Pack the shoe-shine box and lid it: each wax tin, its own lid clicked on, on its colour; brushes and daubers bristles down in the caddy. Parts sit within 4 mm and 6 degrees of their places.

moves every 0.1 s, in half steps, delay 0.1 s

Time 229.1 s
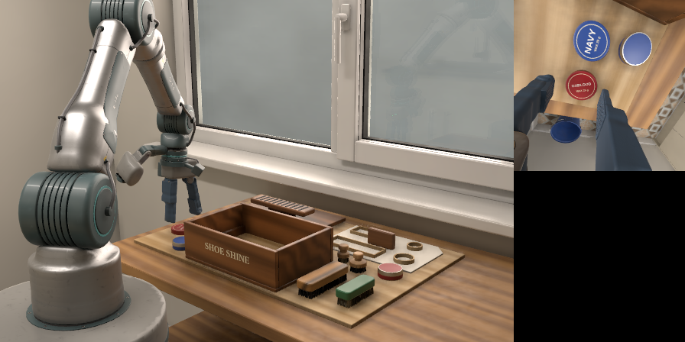C515 R444637634492599491432488428069e435509569

hold
hold
R500506497
R500524497
R500534497
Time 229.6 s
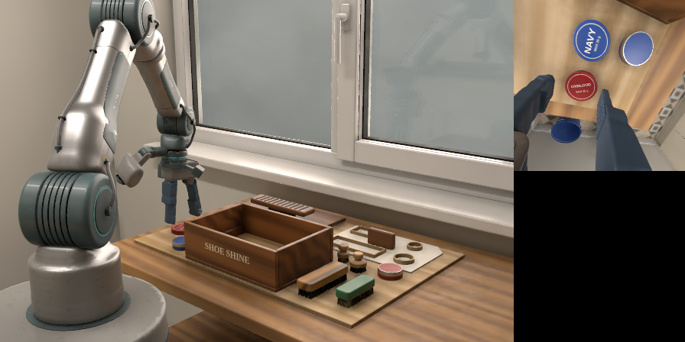C515 R444639633492599491432488428069e435510570

R500534500500500500460
R501522499500500500460
R503508500500500500460
R503498500500500500460
R501498499500500500490
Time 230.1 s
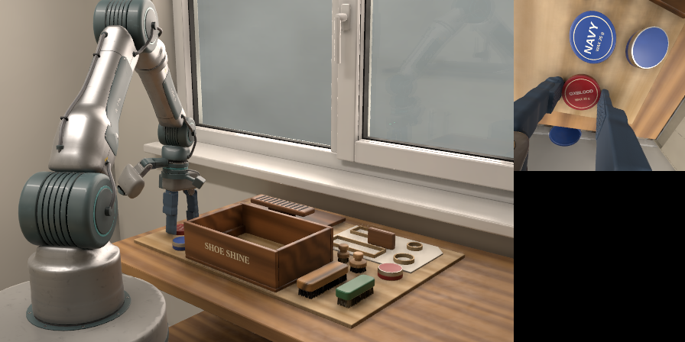C515 R444644634492599491432487428057e436513573

R500498497501500501490
R500498497501500501490
hold
hold
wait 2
R500474497
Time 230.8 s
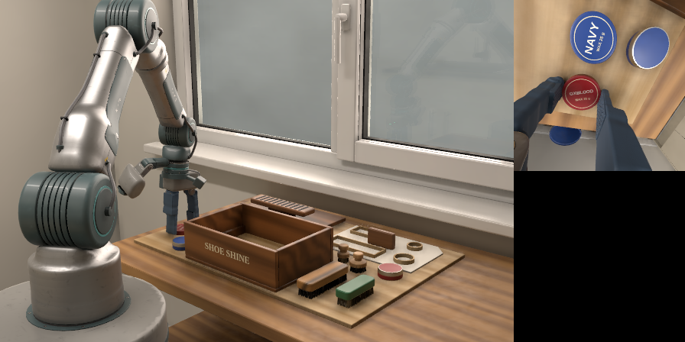C515 R444644634491599491432487428056e436513573

R503448497499502499500
R510414492499506499500
R522402485497510497500
R546404472497512497500
R566422459495514496500
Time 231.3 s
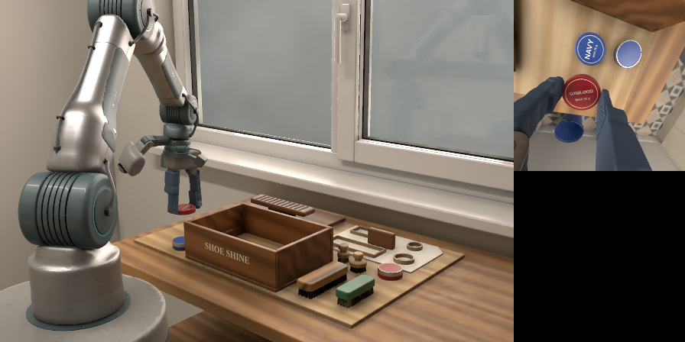C515 R449626631492599490428488432056e436504563

R586448449497514497500
R594470444497512498500
R600488442497512498500
R602494442496510495500
R602496441496510495500
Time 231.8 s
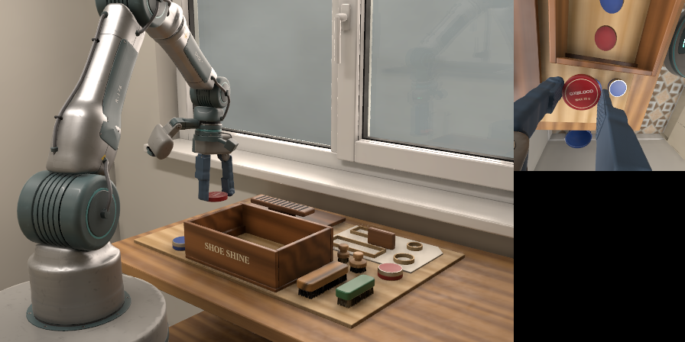C515 R472619619493599489420487441056e445499554

R600496441496510495500
R601496440497510498500
R600496441497510498500
R601494440497510498500
R601496441496510495500
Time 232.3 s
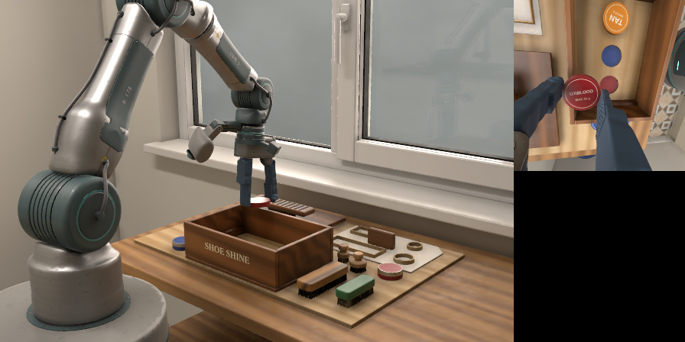C515 R497618604493599487415487448056e455500549

R600496442496510495500
R601496441496510496500
R599496441497510496500
R599496442497510497500
R599496443497510497500
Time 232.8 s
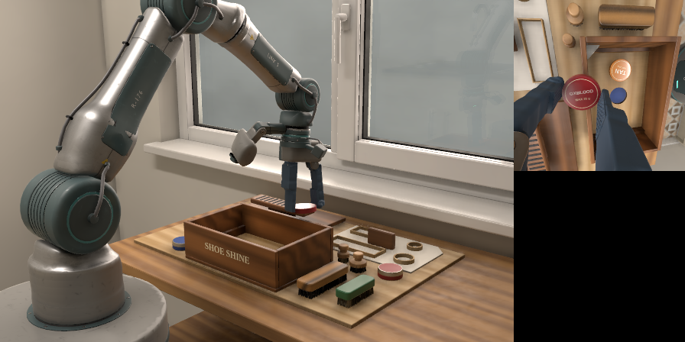C515 R522618590493599485411487456056e467503544

R600494442495512496500
R599496440495512496500
R598498443496510499500
R598508445496510499500
R591522448495512496500
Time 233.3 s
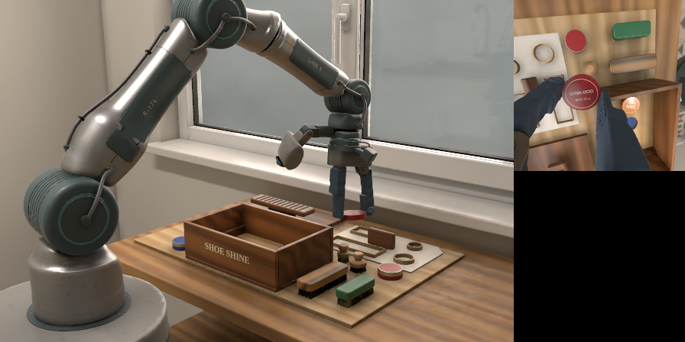C515 R547618576492598482407487465056e481511540

R567546458495512496500
R543562475497510497500
R518560488497506497500
R505544497499504498500
R498520500
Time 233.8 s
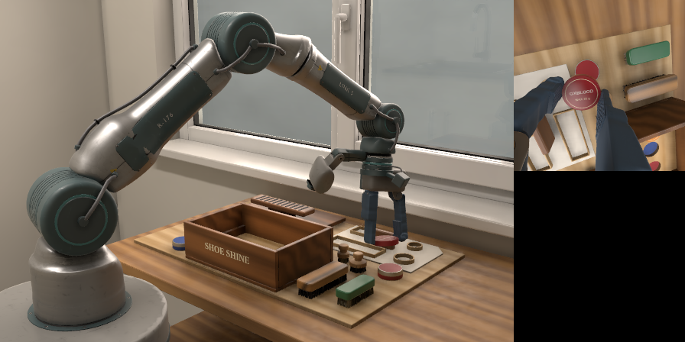C515 R558631569493598480405487473056e490520541

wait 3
R498498502
hold
hold
R495498503
R493498505
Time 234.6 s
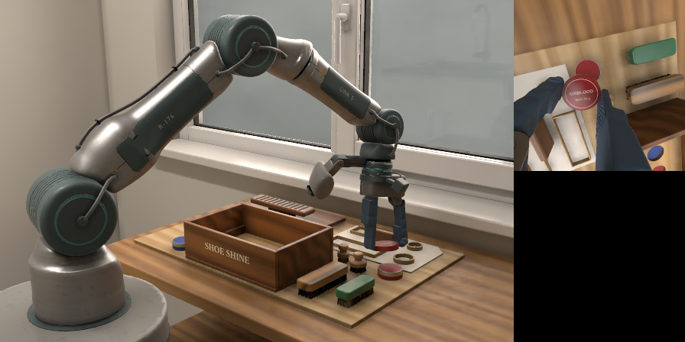C515 R558632570493598480404487473056e491521541

hold
hold
hold
R501510486
R504522474
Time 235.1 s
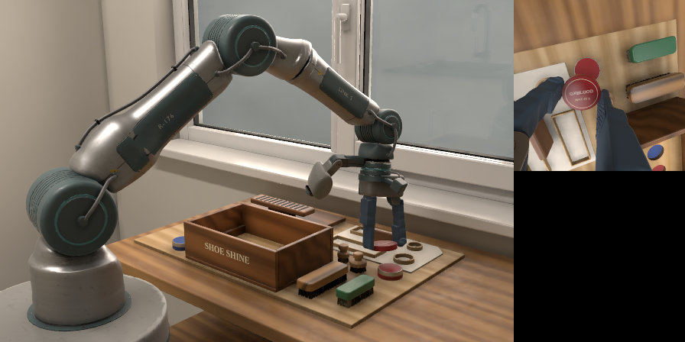C515 R558632570493598480404487473056e491521541

R506528466
R505522470498500498500
R502518480
R500514490
R500508490500500500500
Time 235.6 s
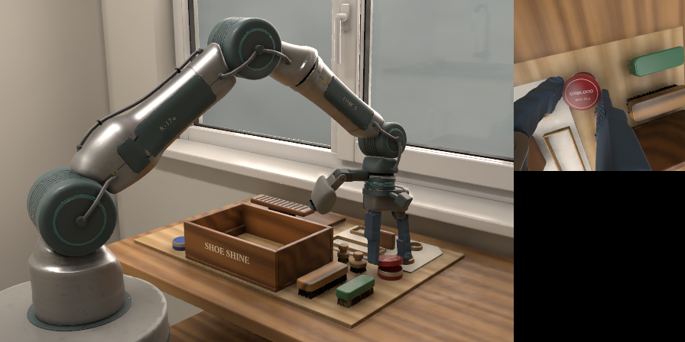C515 R559639564493598480404488473056e493522539

R501502488502500500500
R500500490510500502500
R499500496518500504500
R500500498523500507500
R498502500523500507500
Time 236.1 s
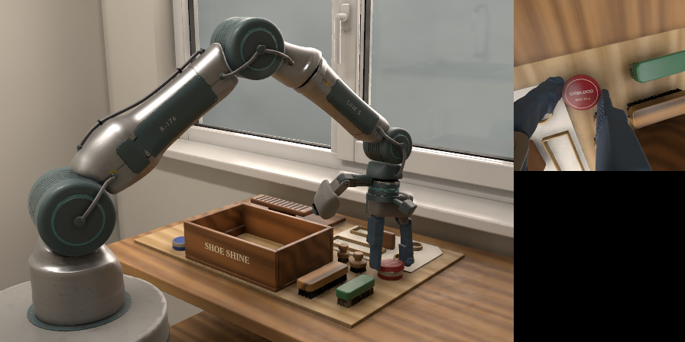C515 R560640562490599489405488472056e494521535

R498506500
R496510501506502501500
R498510502
R498512500
R498518500
